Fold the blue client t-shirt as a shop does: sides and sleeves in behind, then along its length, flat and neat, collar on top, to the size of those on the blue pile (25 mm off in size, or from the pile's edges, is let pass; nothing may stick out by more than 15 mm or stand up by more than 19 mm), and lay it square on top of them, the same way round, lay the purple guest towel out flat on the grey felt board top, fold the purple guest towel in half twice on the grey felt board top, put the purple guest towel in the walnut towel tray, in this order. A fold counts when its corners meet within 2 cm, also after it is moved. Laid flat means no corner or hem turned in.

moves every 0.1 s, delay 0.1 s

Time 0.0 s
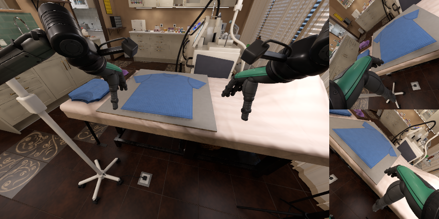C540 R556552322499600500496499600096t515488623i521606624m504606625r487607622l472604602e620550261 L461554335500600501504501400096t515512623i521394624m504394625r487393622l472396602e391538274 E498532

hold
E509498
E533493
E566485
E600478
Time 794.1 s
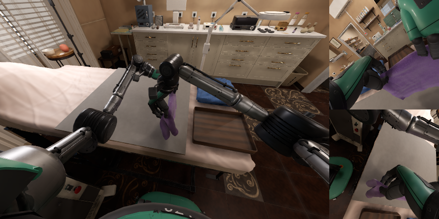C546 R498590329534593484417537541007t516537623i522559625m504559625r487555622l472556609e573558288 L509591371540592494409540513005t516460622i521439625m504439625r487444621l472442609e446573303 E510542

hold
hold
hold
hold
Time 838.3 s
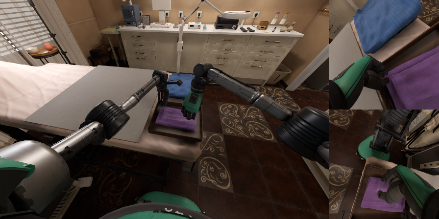C546 R537606346519593532451537421030t515524624i521569625m504569625r487569622l473571609e584556285 L499627385493594467481466408009t515465624i521441625m504441625r487441622l472438609e457567305 E510542

L488487501507500498500
L486489500507500498500t500503500i500497500m500497500r500497500l500497500
L487491501506500499500t501502500i500498500m500498500r500498500l500497500
L490494501504500499500
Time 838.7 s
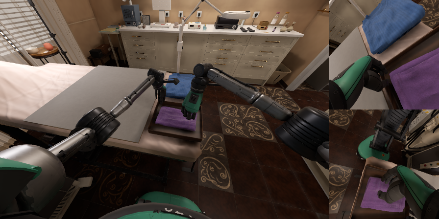C546 R537606346520593532451537421030t515524624i521569625m504569625r487569622l473571609e584556285 L494622386495597476481476405016t514469624i521437625m504437625r487437622l472435609e448573303 E510542

L493496500503500499500t500501500i500499500
L496497500
L498499500
hold
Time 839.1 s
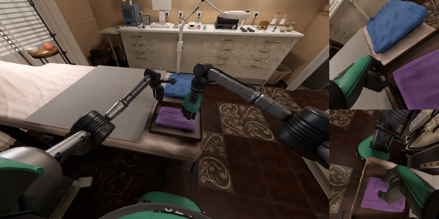C546 R537606346520593532451537421030t515524624i521569625m504569625r487569622l473571609e584556285 L492620386496598480480480404018t515470624i521436625m504436625r487436622l472434609e443575301 E510542

hold
R501498498500502500500t500499500i500501500m500501500r500501500l500501500 L496499499t500501500i500499500m500499500r500499500l500499500e494498500
R502496497499504501500t500498500i500503500m500503500r500503500l500503500 L491498499501501500500t500503500i500497500m500497500r500497500l500497500
R504494496498506502500 L484496500503502500500
R505494495498509502500t500497500i500503500m500503500r500503500l500503500 L479497499503502499500t500503500i500498500m500497500r500498500
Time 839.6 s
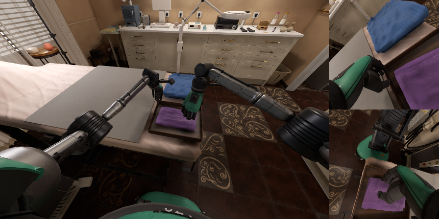C546 R538605345520593530448536423033t515523624i521570625m504571625r487571622l473573609e584556284 L489620386496598481479480404022t515472624i521434625m504435625r487434622l472432609e441575301 E510542

R507492493498512502500i500503500m500502500r500502500l500503500 L473496499504503499500t500503500i500497500m500497500r500497500l500497500
R508491492498513503500t500497500i500503500m500502500r500503500l500503500 L470495498504503499500
R508490492497513503500t500497500i500503500m500503500r500503500l500503500 L469494498504503499500t500504500i500496500m500496500r500496500l500496500
R508490492497513503500t500497500 L469495498504503498500i500498500m500498500l500498500
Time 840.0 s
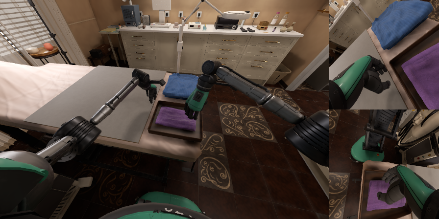C546 R541602342521595524434532432039t515520624i521574625m504574625r487575622l473577609e589557282 L478618386496599487475486404028t515475624i521431625m504431625r487431622l472428609e431578298 E510542

R508490492497514503500t500497500i500503500m500503500r500503500l500503500 L468495499504503498500t500505500i500495500m500495500r500495500l500495500
R508490492498514503500 L468495499504503499500t500503500i500498500m500498500r500498500l500498500
R508490492498513503500t500496500i500504500m500504500r500504500l500504500e514497492 L469495499504503499500t500505500i500495500m500495500r500495500l500495500
R509490492497513502500t500497500i500502500m500502500r500502500l500502500 L470495498504503499500t500502500i500498500m500498500r500498500l500498500
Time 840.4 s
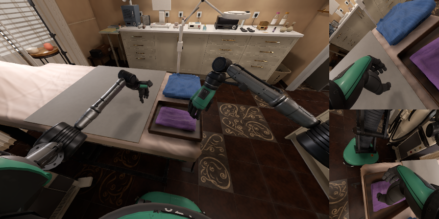C546 R544597338520596516421526445046t515517624i521577625m504577626r487578622l473580610e594557278 L465616386498600493471493405037t514479624i521427625m504427625r487426622l472424609e421579293 E510542

R508491493497512502500t500496500i500503500m500503500r500503500l500503500 L472495498504503499500t501505500i500495500m500495500r500495500l500495500
R506492494498511502500 L475496499504503499500t501502500i500498500m500498500r500498500l500498500
R505494496499508502500i500502500m500503500r500502500l500502500 L481497500503502499500t500504500i500497500m500497500r500497500l500497500
R503496497499506502500 L487498499m500498500
